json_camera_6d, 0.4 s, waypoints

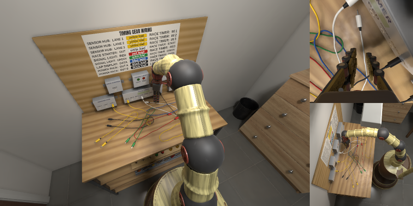R 15 -35 986, -1 67 75, 19 -73 66, 23. Base. Head -22 48. Camera 776, 0 -67 -74
{"arm": {"position": [0.015, -0.035, 0.986], "rotation": [-0.981, -0.151, 0.121, 0.193, -0.730, 0.655], "gripper": 0.023}, "base": [0.000, 0.000, 0.000], "head": [-0.378, 0.835]}

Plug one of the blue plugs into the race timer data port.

{"arm": {"position": [0.021, -0.008, 1.024], "rotation": [-0.979, -0.157, 0.127, 0.202, -0.729, 0.654], "gripper": 0.014}, "base": [0.000, 0.000, 0.000], "head": [-0.376, 0.835]}
